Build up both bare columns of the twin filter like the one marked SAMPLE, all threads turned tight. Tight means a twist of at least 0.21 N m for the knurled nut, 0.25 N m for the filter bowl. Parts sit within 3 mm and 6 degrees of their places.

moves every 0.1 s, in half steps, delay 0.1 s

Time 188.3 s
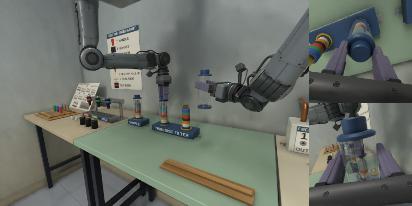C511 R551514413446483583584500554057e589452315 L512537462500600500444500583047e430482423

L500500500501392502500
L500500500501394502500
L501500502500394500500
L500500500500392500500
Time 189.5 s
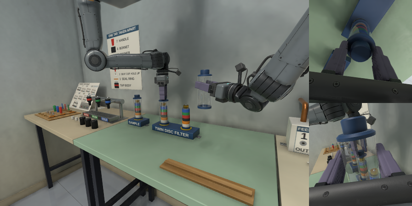C511 R551514413447483583584500554057e589452315 L512537462500600500485500401047e433482436

L500500500500490500500
hold
hold
hold
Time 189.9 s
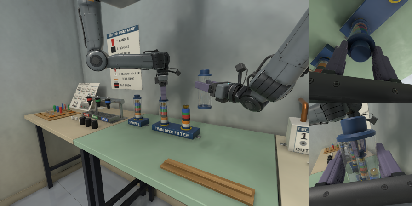C511 R551514413446483583584500554057e589452315 L512537462500600500495500400047e433482437

hold
L500500500500500500465
hold
hold
L500500500500546500500
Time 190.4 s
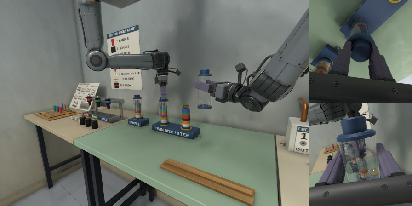C511 R551514413446483583584500554057e589452315 L512537462500600500495500400035e433482437

L500500500500592500500
L500500500500608500500
L500500500500608500500
L500500500500608500500
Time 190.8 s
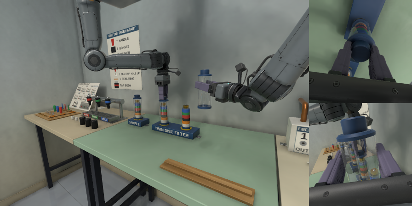C511 R551514413446483583584500554057e589452315 L512537463500600500434500425035e431482432

L500500500500608500500
L500500500500606500500
L500500500498606501500
L500500500498608501500
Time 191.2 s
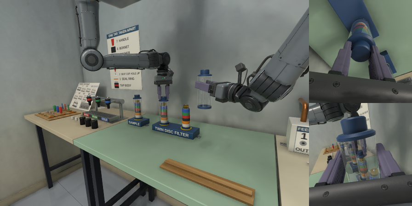C511 R551514413446483583584500554057e589452315 L512537463500600500400500498035e429482427

L500500500498608501500
L500500500498608501500
L500500500500606500500
L500500500500606500500
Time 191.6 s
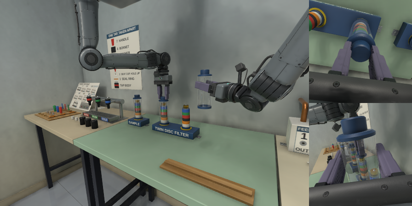C511 R551514413446483583584500554057e589452315 L512537463500600500432500573035e430482423

L500500500500608500500
L500500500500608500500
L500500500500608500500
L500500500500606500500
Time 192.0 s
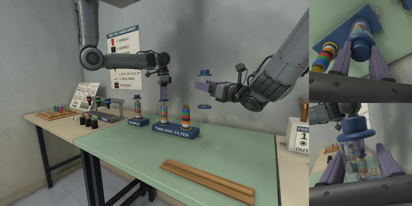C511 R551513413446483583584500554057e589452315 L512537463500600500509500600035e432482420

L500500500500606500500
L500500500500608500500
L500500500501608502500
L502500499501610502500
